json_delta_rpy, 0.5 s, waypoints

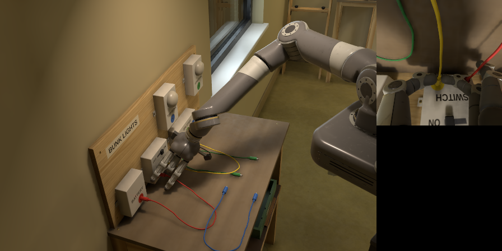R 660 276 42, 43 32 -84, -52 85 6, 6, tips 0 -16 156, 30 94 177, 0 13 158, -30 104 171. Camera -273 885 976, 66 -50 -56, -64 -76 -7

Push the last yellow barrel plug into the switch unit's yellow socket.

{"arm": {"position": {"x": 1.4, "y": 0.3, "z": 1.7}, "rotation": {"roll": 0.1, "pitch": 0.1, "yaw": -1.0}, "grip": 0.00, "thumb": {"thumb_x": 0.0, "thumb_y": 16.4, "thumb_z": -9.5}, "index": {"index_x": 0.0, "index_y": 1.0, "index_z": -0.3}, "middle": {"middle_x": 0.0, "middle_y": -27.1, "middle_z": -18.3}, "ring": {"ring_x": 0.0, "ring_y": -8.1, "ring_z": 4.0}}}
